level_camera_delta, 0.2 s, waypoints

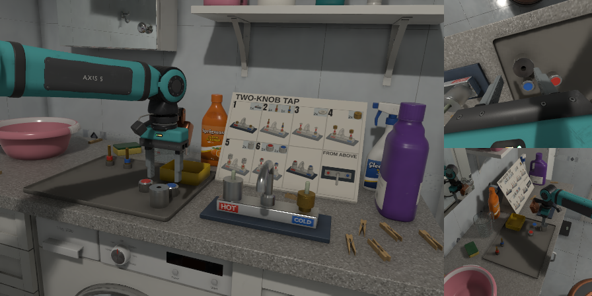R -132 294 809, 0 100 0, -95 0 32, 65. Camera 381, 1 26 97, 100 -4 0

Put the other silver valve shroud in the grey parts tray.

R557464492500500500500
